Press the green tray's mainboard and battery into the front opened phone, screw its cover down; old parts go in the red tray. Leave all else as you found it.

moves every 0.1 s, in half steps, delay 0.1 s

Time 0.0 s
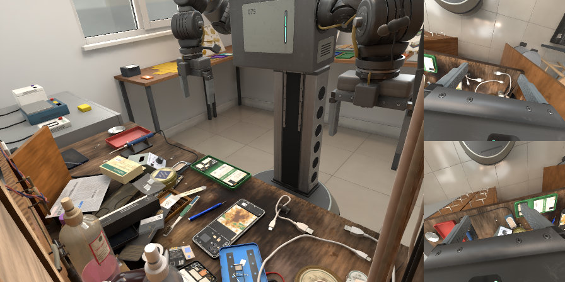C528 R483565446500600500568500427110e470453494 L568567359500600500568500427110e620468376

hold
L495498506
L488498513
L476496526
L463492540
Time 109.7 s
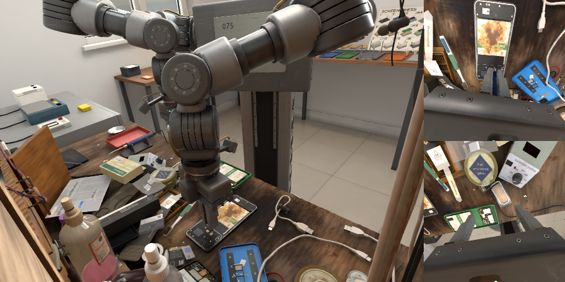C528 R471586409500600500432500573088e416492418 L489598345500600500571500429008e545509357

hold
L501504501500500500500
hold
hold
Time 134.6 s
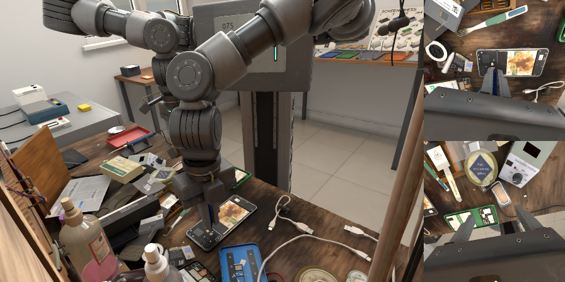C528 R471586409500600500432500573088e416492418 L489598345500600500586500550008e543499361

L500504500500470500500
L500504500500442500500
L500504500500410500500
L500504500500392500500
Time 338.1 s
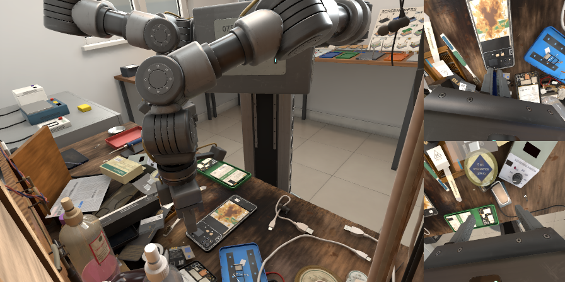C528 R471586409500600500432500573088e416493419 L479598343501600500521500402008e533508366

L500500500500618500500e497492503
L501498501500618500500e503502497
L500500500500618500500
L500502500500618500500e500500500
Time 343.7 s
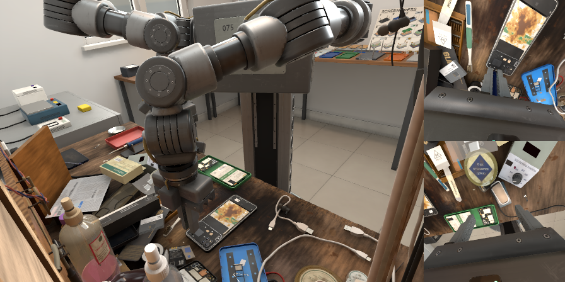C528 R471586409500600500432500573088e416493419 L479598343500600500581500442008e534512365

L500498500501546499500
L500498500500588500500
L500498500500612500500
L500498500500618500500e499466507
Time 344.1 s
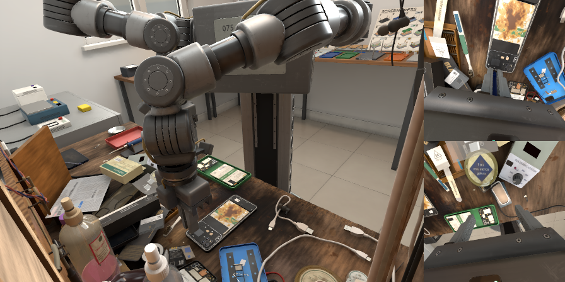C528 R471586409500600500432500573088e416493419 L479598343500600501559500419008e533510365

L500500500500618500500e496476507
L501500501500618500500e500486503
L500500500500618500500e499498501
L500500500500618500500e501502499
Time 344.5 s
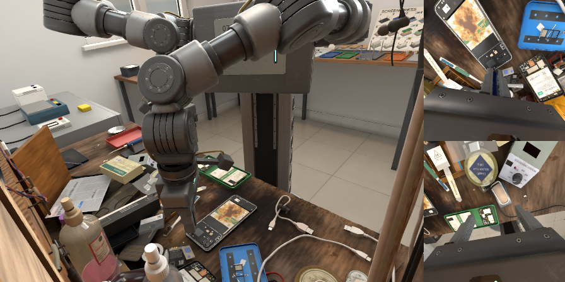C528 R471586409500600500432500573088e416493419 L479598343501600500480500402008e533506367

L500500500500618500500e501502499
L501500501500620500500e501502499
L500498500500618500500
L500498500500618500500e504496498
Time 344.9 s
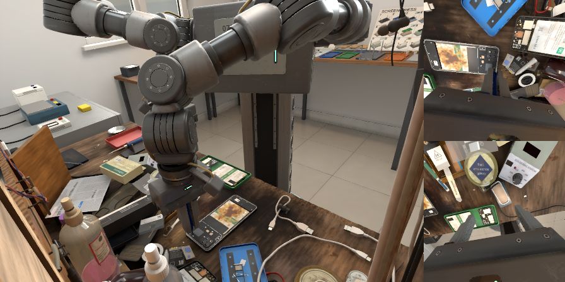C528 R471586409500600500432500573088e416493419 L479598343501600500413500450008e533506366

L500498500500618500500e501502499
L501502501500618500500e504504496
L501500499500620500500e501500499
L500500500500618500500e501502499
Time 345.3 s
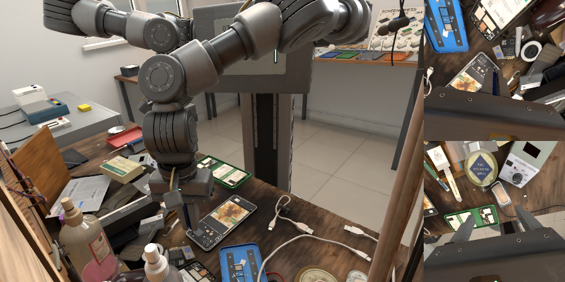C528 R471586409500600500432500573088e416493419 L479598343500600500409501541008e533506366

L500500500500618500500e500500500
L500500500500620500500e504496498
L500498500500620500500e504494498
L500498500500618500500e501500499
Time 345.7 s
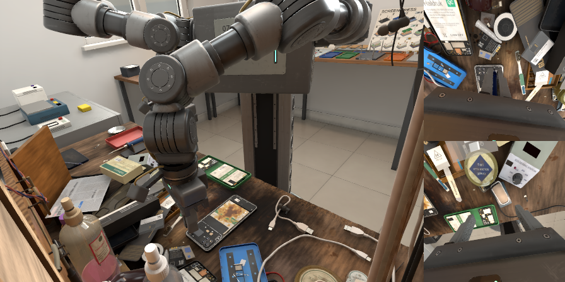C528 R471586409500600500432500573088e416493419 L479598343500600499461501592008e533505366

L500500500500618500500e501500499
L500502500500618500500e501502499
L501500499500618500500e501502499
L500500500500610500500
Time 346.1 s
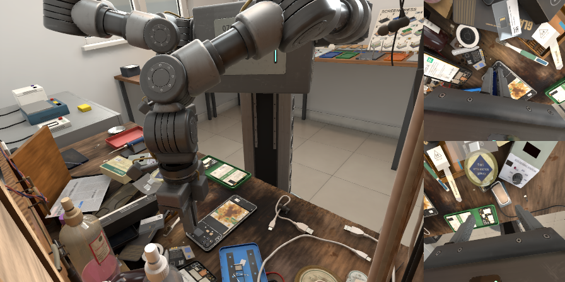C528 R471586409500600500432500573088e416493419 L479598343500600499552501586008e534505366

L500502500500572500500
L501504501500530500500
hold
hold
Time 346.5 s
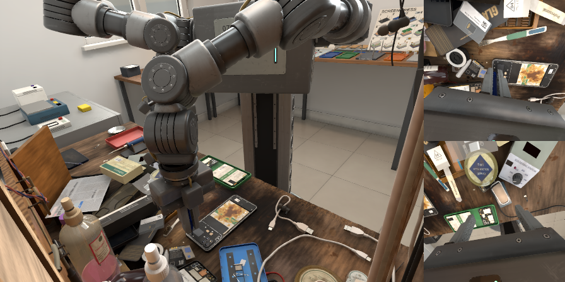C528 R471586409500600500432500573088e416493419 L479598343499600500582501557008e534504366

L500504500
hold
hold
L500504500501490499500
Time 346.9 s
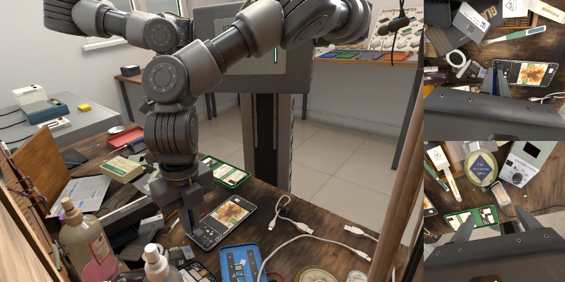C528 R471586409500600500432500573088e416493419 L479598343499600500583501556008e533504366

L500506500501482499500
L501506501500478500500
L501506501500470500500
L500508500500434500500
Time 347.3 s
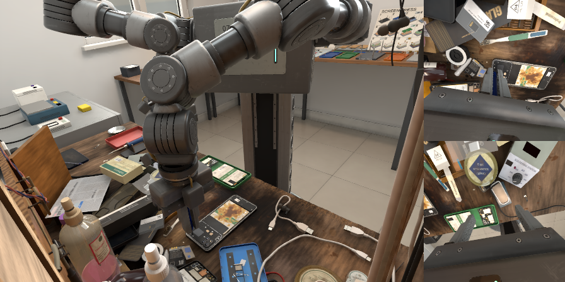C528 R471586409500600500432500573088e416493419 L479598343499600500576501565008e534505366

L500508500500398500500
L500506500500378500500
L500506500500374500500
L500506500500372500500
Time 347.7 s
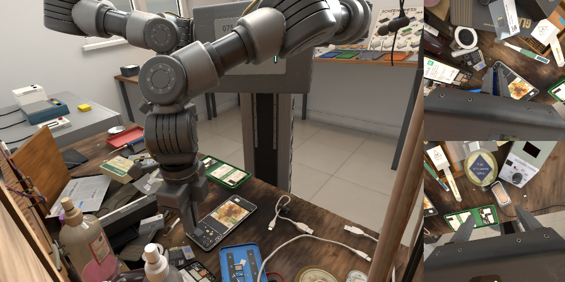C528 R471586409500600500432500573088e416493419 L479598343500600499527501596008e534509365

L500508500500372500500e500516497
L500508500501374501500e501504499
L500506500500374500500e501496499
L500508500500372500500e499502501
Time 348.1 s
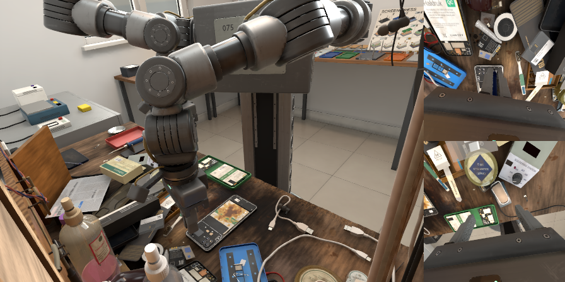C528 R471586409500600500432500573088e416493419 L479598343500600500442500581008e534512365

L500508500500372500500e499502501
L500508500500372500500e499506501
L500508500500372500500e497508500
L500508500501372499500e496504502
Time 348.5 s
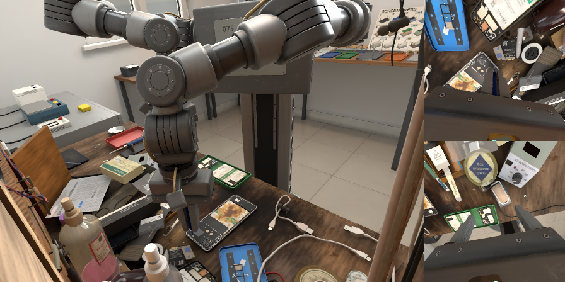C528 R471586409500600500432500573088e416493419 L479598343500600499400500506008e534511365

L500508500501372499500e496502502
L500508500500372500500e499504501
L500508500500372500500e500504500
L501508501500372500500e500504500
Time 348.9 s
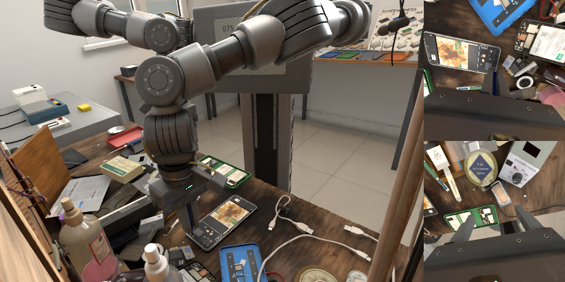C528 R471586409500600500432500573088e416493419 L479598343500600499433500426008e533511365

L501508501501372499500e499508499
L503508500503374500500e501506499
L503508500501374501500e501506499
L501508501500374500500e500506500
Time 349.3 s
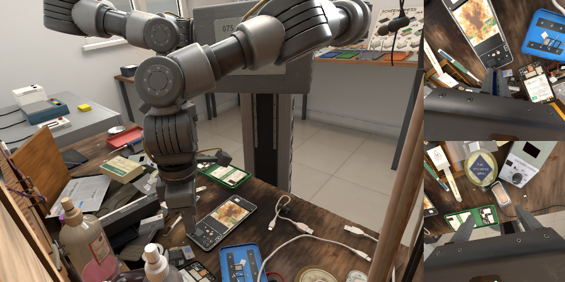C528 R471586409500600500432500573088e416493419 L479598343500600500516500401008e533511365

L500508500501382499500e497512500
L501508501501422499500
hold
L501508501500492500500
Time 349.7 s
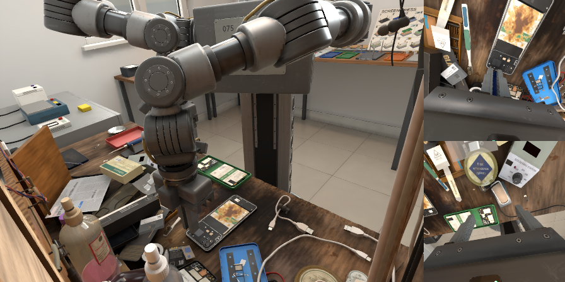C528 R471586409500600500432500573088e416493419 L479598343500600500580500439008e533513365

hold
hold
L500502500
L500498500501508499500
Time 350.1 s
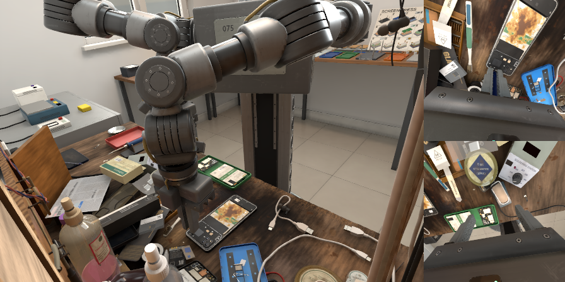C528 R471586409500600500432500573088e416493419 L479598343500600500582500442008e534513365

L500498500500546500500
L500498500500590500500
L501498501500612500500
L501498501500618500500
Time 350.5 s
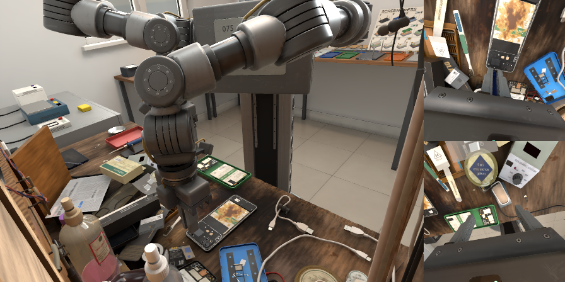C528 R471586409500600500432500573088e416493419 L479598343500600500550500414008e533510366

L500500500500618500500e500468506
L500500500500618500500e497478506
L500498500500618500500e496492504
L500500500500618500500e500500500
